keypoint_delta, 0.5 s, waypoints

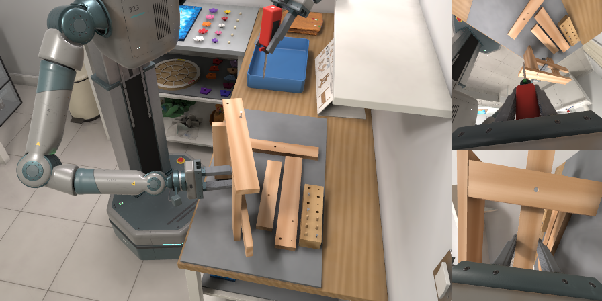R 37 887 775, 100 0 9, 0 100 0, 50. L 109 586 1023, -50 75 -44, 61 -5 -79, 42. Base. Camera 1818, -1 71 71, 100 1 0

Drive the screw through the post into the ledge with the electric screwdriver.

R499500500501509500501489500 L437477365485515536512512528 B500500500
